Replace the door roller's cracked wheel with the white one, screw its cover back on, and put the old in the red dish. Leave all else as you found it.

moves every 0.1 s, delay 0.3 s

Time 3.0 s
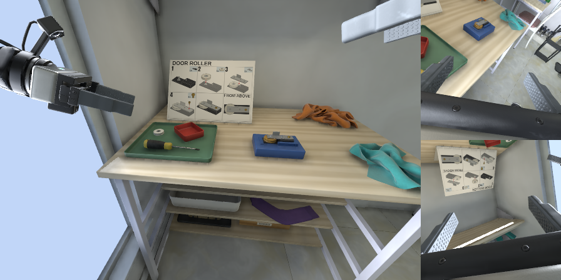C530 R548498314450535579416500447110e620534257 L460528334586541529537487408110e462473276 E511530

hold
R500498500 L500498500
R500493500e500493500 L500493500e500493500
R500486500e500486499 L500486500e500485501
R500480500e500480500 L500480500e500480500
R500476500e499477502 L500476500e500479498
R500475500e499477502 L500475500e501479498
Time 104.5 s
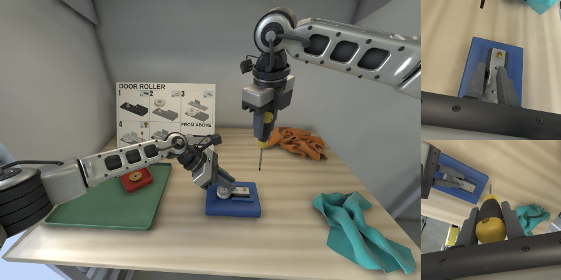C534 R532557342511599510578485561033e589518305 L516602339576565497496501400022e423556290 E491534

R498500499499498501500 L500496500
R496501497499496501500 L499493500
R493503494498493502500 L497489500
R489504492496489503500 L493487500499500499503e493492500
R487504491495487504500 L488489501e490491499
R487505490495486505500 L485492502e489494498
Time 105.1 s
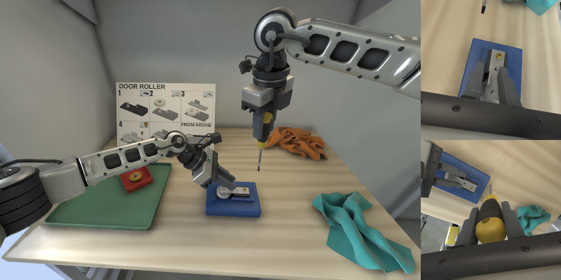C534 R531558341510599509576487563033e589518305 L516601339576565497496501400022e423555290 E491534

R489507491495488504500 L488495501
R493508494497492503500 L492496501
R496507497498496502500
R499506499
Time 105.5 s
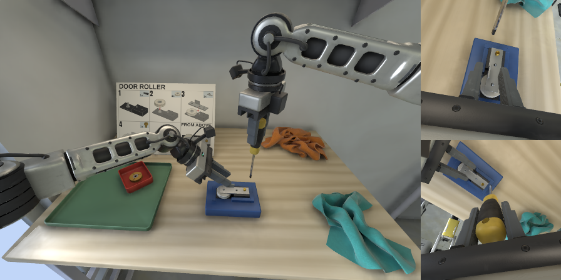C534 R526560337502600503562497578033e588521306 L511596339577564497496500400025e418552290 E491534

R500504500500500500500
hold
hold
hold
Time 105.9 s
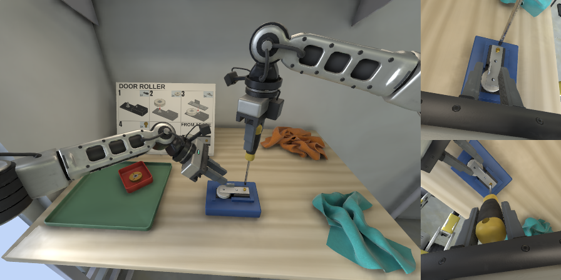C534 R524563336500600500558500582033e588522306 L510595339577564497496500400025e418551289 E491534

R500504499
R500508498
R500510499
R500508500
R500505500
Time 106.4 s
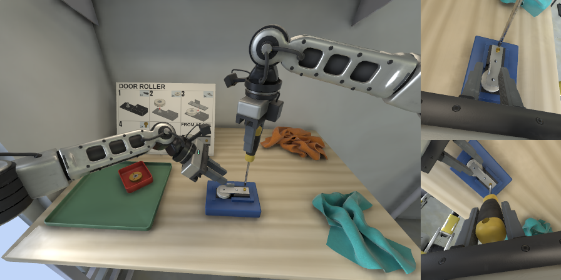C534 R524564335500600501558500582033e589523306 L510595339577564497496500400025e418551289 E491534

R500504500500501500500
R500504500500508500500
R500504500500518500500
R500504500499534500500
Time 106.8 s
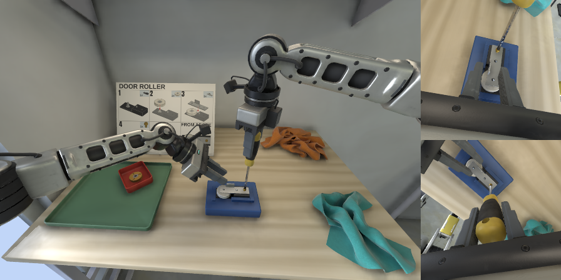C534 R524567335500600501558499581033e589524306 L510595339577564497496500400025e418551290 E491534

R500504501499548500500
R500504500500555500500
R500504500500556500500e501497499
R501504500500556501500e502495498
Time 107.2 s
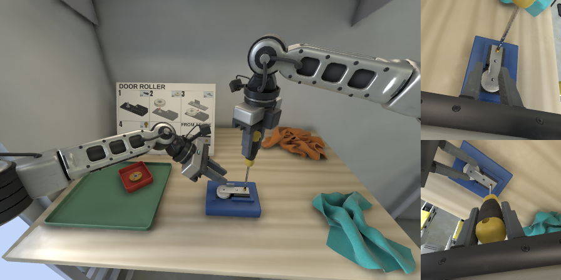C534 R524567336500600501578499562033e589524306 L510595339577564497496500400025e418551290 E491534

R501504500500556501500
R500504500500556501500
R500504500500556500500
R500504501500556501500
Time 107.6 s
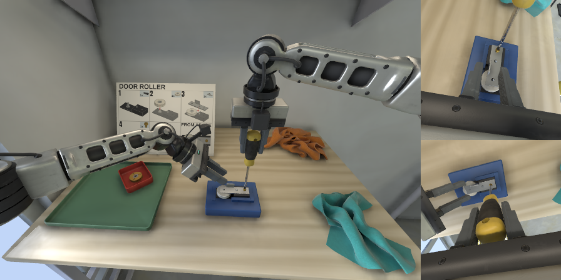C534 R524567336501600500597499475033e589522306 L510595339577564497496500400025e418551290 E491534

R500504501500557501500e502496498
R500504500500557501500e501494498
R500504500500556500500
R500504500500556500500
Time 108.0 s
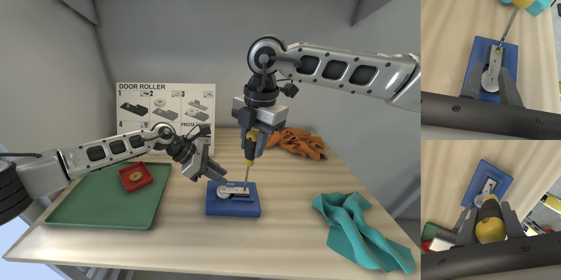C534 R524567336501600500555499417033e589521306 L510595339577564497496500400025e418551290 E491534

R500504500500556501500
R500504500500556501500
R500504500500556500500
R500504501500556500500e501494498
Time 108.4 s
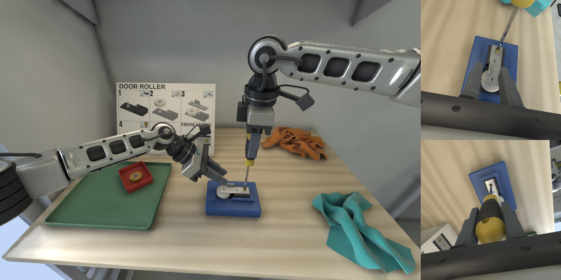C534 R524567335500600499465499407033e589519305 L510595339577564497496500400025e418551290 E491534

R500504501500557500500e500493498
R500504500501557500500e501495498
R500504500501556500500e500496499
R500504501500556500500e499495499
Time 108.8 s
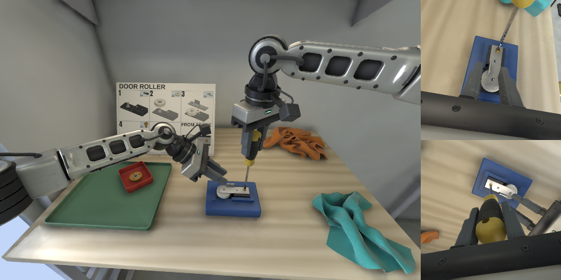C534 R524567335500600499407499463033e589517304 L510595339577564497496500400025e418551290 E491534

R500504501500552500500
R500504500500533500500
hold
R501504501500503500500
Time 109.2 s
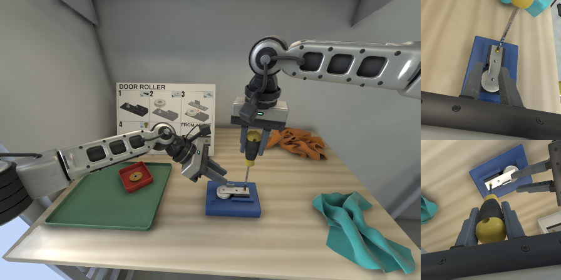C534 R524567335499600500410500544033e589514304 L510595339577564497496500400025e418552290 E491534

hold
hold
R500500500
R500496500500496500500
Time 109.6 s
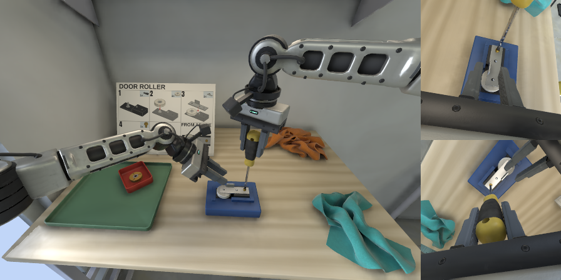C534 R524567335499600500421500561033e589514303 L510595339577564497496500400025e418551290 E491534

R500495500500477500500
R500497500500456500500
R500499500500446500500
R500500500500445500500
